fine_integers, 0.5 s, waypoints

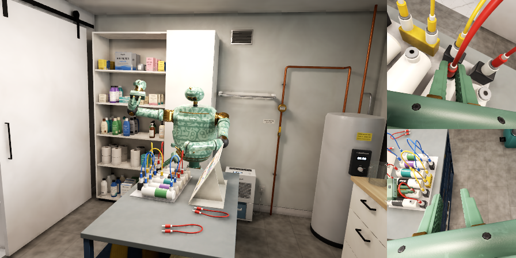R 434 -380 487, 73 13 -67, 24 -97 8, 28. L 591 -92 102, 23 -76 -60, -95 -30 1, 13. Base. Camera 2141 422 642, -96 -20 -17, -21 98 4
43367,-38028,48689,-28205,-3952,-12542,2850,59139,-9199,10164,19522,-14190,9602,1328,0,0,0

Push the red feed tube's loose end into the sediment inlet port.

43418,-38005,48716,-28207,-3957,-12540,2850,59092,-9218,10112,19556,-14210,9534,2828,1,-16,1
